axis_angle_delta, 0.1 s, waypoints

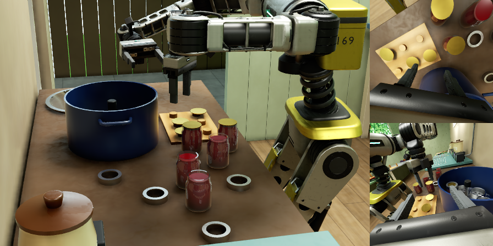R 444 -177 192, -34 93 -17, 94 34 0, 88. L 352 -16 139, 0 0 -100, 51 86 0, 65. Base. Camera 413 1402 637, -5 -92 -38, -100 5 0

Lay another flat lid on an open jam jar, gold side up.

right position: 0.0 0.0 0.0; rotation: -0.79 0.07 0.61 0.6
left position: -1.0 -0.3 -6.3; rotation: -0.44 0.86 -0.24 0.2
base: 0.1 0.0 0.0
